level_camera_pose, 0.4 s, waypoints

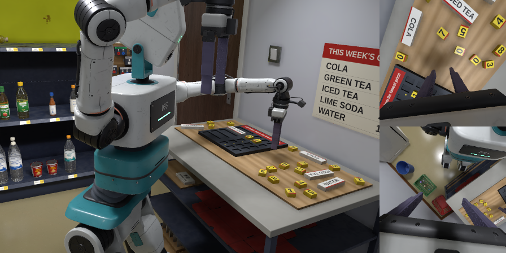R 68 160 840, 0 100 0, 31 0 95, 128. L 394 505 1349, 1 100 1, -38 1 -92, 45. Base. Camera 584, 2 31 95, 100 -5 0
R517540460500600500531500595128 L598626587501600501462501408045 B500500500

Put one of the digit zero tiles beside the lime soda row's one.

L604630568501600500426501433045
